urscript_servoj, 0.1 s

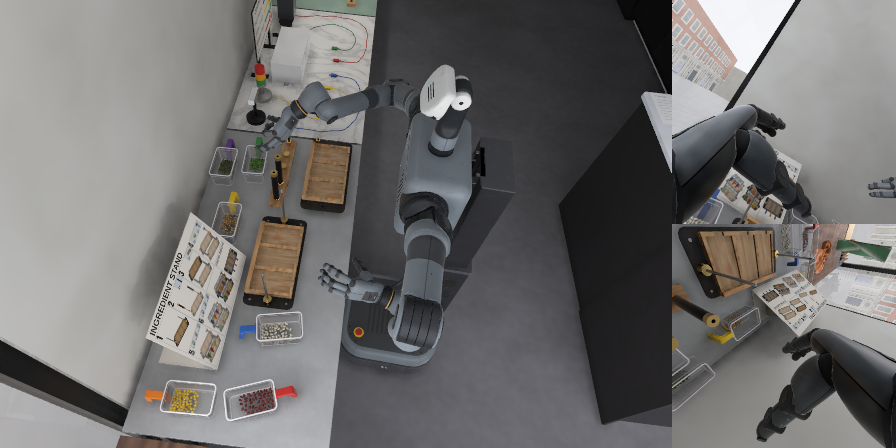R joints 18 58 -22 131 44 -56 -59, 592 -186 367, 85 -18 -50, 5 96 -27, 96, tips 17 -13 122, 29 106 123, 6 107 125, -13 40 67. L joints -43 115 -46 136 -98 -98 -139, 260 263 360, 72 -68 -12, -65 -62 -44, 96, tips 17 13 122, 29 -106 123, 6 -107 125, -18 -107 121. Torso joints 791. Base. Camera 234 845 1462, 5 -54 -84, -99 -16 5
servoj([0.3203, 1.0135, -0.3805, 2.2912, 0.7661, -0.9815, -1.0212]) # right
rq_move(0) # right
set_thumb([0.017, -0.013, 0.122]) # right
set_index([0.029, 0.106, 0.123]) # right
set_middle([0.006, 0.107, 0.125]) # right
set_ring([-0.013, 0.040, 0.067]) # right
servoj([-0.7507, 2.0004, -0.7945, 2.3743, -1.7177, -1.7042, -2.4299]) # left
rq_move(0) # left
set_thumb([0.017, 0.013, 0.122]) # left
set_index([0.029, -0.106, 0.123]) # left
set_middle([0.006, -0.107, 0.125]) # left
set_ring([-0.018, -0.107, 0.121]) # left
set_torso([0.791])
set_base([0.000, 0.000, 0.0000])

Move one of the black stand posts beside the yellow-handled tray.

servoj([0.4221, 1.0541, -0.4011, 2.2575, 0.9481, -1.0676, -0.7738]) # right
set_index([0.029, 0.106, 0.124]) # right
servoj([-0.7511, 2.0054, -0.7950, 2.3768, -1.7161, -1.7070, -2.4295]) # left
